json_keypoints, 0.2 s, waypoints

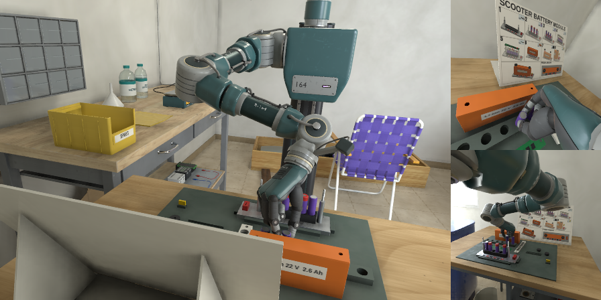R 579 4 887, 28 18 -94, 70 -71 7, 5, tips 15 31 124, 16 58 125, 6 44 67, -10 40 59, -21 40 54. Base. Camera 1101 28 1250, -90 -26 -35, -29 96 4
{"arm": {"points": [545.0, -17.2, 1000.1, 569.9, 13.4, 886.1, 587.5, -4.6, 887.9], "thumb": [15.0, 30.8, 124.3], "index": [15.8, 58.1, 125.4], "middle": [6.4, 44.3, 67.0], "ring": [-9.8, 40.3, 59.2], "little": [-21.0, 39.8, 53.5]}, "base": [0.0, 0.0, 0.000]}

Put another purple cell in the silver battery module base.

{"arm": {"points": [545.3, -17.4, 1009.6, 572.1, 11.3, 895.8, 586.1, -2.9, 897.2], "thumb": [16.9, 49.5, 118.4], "index": [18.7, 41.2, 118.6], "middle": [6.4, 44.2, 65.3], "ring": [-10.0, 40.9, 57.5], "little": [-20.7, 40.3, 52.5]}, "base": [0.0, -0.2, 0.000]}
